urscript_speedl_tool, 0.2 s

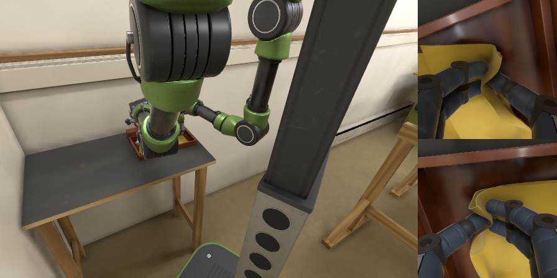R -121 674 1017, -3 100 5, 51 6 -86, 0, tips 0 -7 143, 12 7 145, -12 7 145. L -264 674 932, -3 100 4, -10 -5 99, 0, tips 0 8 143, 12 -8 145, -12 -8 145. Base. Camera 1526, 4 57 82, 100 -7 0

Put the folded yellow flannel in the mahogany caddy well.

speedl(in_tool([0.004, -0.015, 0.011, -0.02, 0.01, 0.00]), a=5) # right
rq_move(255) # right
set_thumb([0.000, 0.000, 0.000]) # right
set_index([0.000, 0.000, 0.000]) # right
set_middle([0.000, 0.000, 0.000]) # right
speedl(in_tool([0.005, 0.012, 0.008, 0.00, 0.00, 0.00]), a=5) # left
rq_move(255) # left
set_thumb([0.000, 0.000, 0.000]) # left
set_index([0.000, 0.000, 0.000]) # left
set_middle([0.000, 0.000, 0.000]) # left
set_base([0.000, 0.000, 0.00])
